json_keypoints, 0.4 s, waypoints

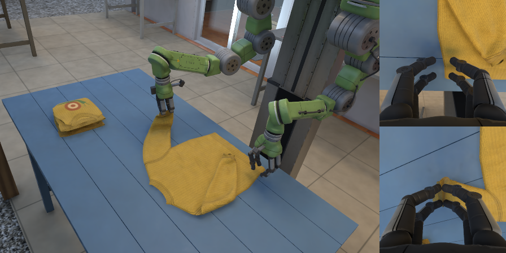R 416 -294 97, -16 0 -99, 32 95 -6, 0, tips 18 -9 144, 18 6 143, -18 8 143, -18 -8 143. L 302 159 53, 0 0 -100, 0 -100 0, 26, tips 19 21 147, 18 -21 146, -18 -21 146, -18 21 147. Base. Camera 1064 535 775, -57 -58 -58, -76 64 10
{"right": {"points": [435.3, -293.6, 215.4, 412.3, -303.6, 97.6, 418.7, -284.7, 96.4], "thumb": [18.4, -9.1, 143.8], "index": [18.4, 6.0, 142.6], "middle": [-18.4, 7.6, 143.2], "ring": [-18.4, -7.6, 143.0]}, "left": {"points": [301.5, 159.0, 172.9, 301.8, 135.4, 53.0, 301.7, 181.7, 52.8], "thumb": [18.6, 21.0, 146.5], "index": [18.4, -21.3, 146.5], "middle": [-18.4, -21.1, 146.2], "ring": [-18.4, 21.1, 146.8]}, "base": [0.0, 0.0, 0.000]}

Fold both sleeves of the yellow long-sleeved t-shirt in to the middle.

{"right": {"points": [449.6, -252.3, 224.2, 421.9, -261.3, 107.3, 425.2, -241.6, 106.7], "thumb": [18.4, 14.9, 129.5], "index": [18.4, -25.7, 121.4], "middle": [-18.4, -25.3, 121.6], "ring": [-18.4, 25.3, 120.9]}, "left": {"points": [301.1, 159.2, 172.5, 301.3, 135.5, 52.6, 301.3, 182.0, 52.4], "thumb": [18.6, 21.2, 146.3], "index": [18.4, -21.6, 147.0], "middle": [-18.4, -20.6, 146.3], "ring": [-18.4, 21.2, 146.1]}, "base": [0.1, 0.0, 0.000]}
